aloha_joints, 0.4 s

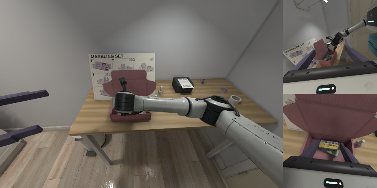R joints 69 8 -82 98 -155 95 83, 551 29 74, 69 -2 -72, -2 -100 1, 88. L joints -14 42 43 117 -49 82 -60, 358 283 262, 38 -92 -7, -92 -38 -10, 128. Torso joints 263. Base. Head -4 42. Camera 153 -6 489, 74 -5 -67, -7 -100 0
[-0.243, 0.741, 0.752, 2.039, -0.860, 1.431, -1.046, 1.00, 1.200, 0.138, -1.432, 1.714, -2.697, 1.650, 1.455, 0.68, 0.263, 0.000, 0.000, 0.000, -0.070, 0.734]

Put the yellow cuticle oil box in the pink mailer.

[-0.243, 0.741, 0.753, 2.040, -0.859, 1.431, -1.046, 1.00, 1.244, 0.147, -1.551, 1.693, -2.664, 1.574, 1.548, 0.78, 0.263, 0.000, 0.000, 0.000, -0.072, 0.734]
